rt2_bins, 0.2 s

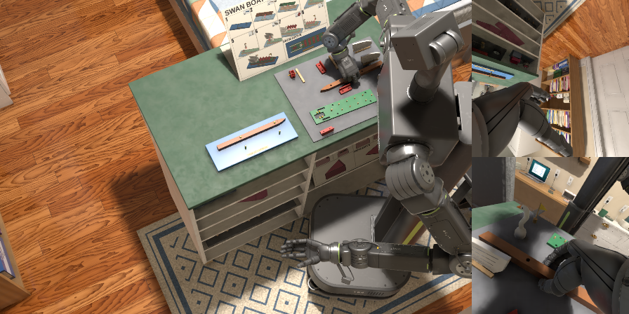R 123 -471 25, -22 -14 -97, -52 85 0, 21, tips 13 21 104, 20 56 105, 5 55 106, -9 34 56, -18 33 50. L 341 344 223, 88 38 28, -46 52 72, 81, tips 13 10 103, 18 -89 104, 3 -90 105, -11 -90 102, -24 -88 86. Base. Camera 423 824 1866, 6 -44 -90, -100 -8 -3

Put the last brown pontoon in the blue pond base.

0 128 128 128 128 128 128 215 128 131 128 128 125 128 128 125 128 128 128 128 128 128 128 128 128 128 128 128 128 0 128 128 128 128 128 128 128 128 128 128 128 128 128 128 128 128 128 128
